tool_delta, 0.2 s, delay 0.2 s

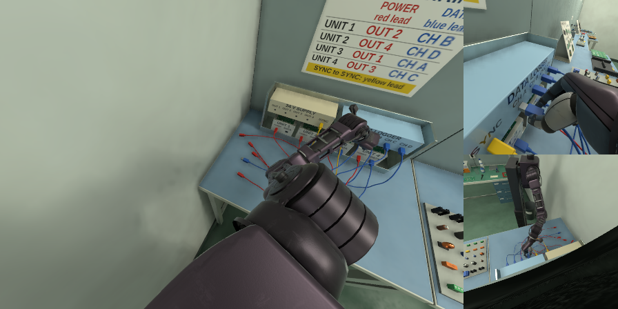R 512 493 414, 28 84 47, 92 -8 -39, 5, tips 14 26 105, 13 51 106, 5 37 55, -8 35 49, -18 34 44. Base. Head -45 55. Camera 1526, 0 82 57, 100 0 0

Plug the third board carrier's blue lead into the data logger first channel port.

R502499503497523504495t500508498i501493498m500500500r500500500l500500500 B500500500 E500500
